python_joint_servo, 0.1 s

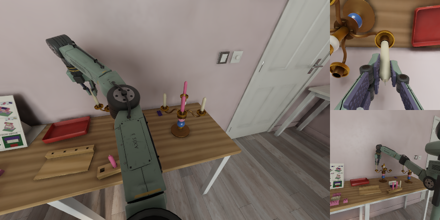R joints -1 110 -79 43 83 -100 -138, 886 262 272, 31 0 -95, -2 100 -1, 17. Torso joints 577. Base. Camera 241 -19 562, 78 -18 -59, -22 -98 0
arm.servo_j([-0.024, 1.928, -1.383, 0.743, 1.455, -1.740, -2.403])
arm.gripper.move(0.017)
torso.move(0.577)
base.move(0.000, 0.000, 0.000)

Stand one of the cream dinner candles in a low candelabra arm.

arm.servo_j([-0.004, 1.914, -1.390, 0.785, 1.461, -1.725, -2.380])
arm.gripper.move(0.012)
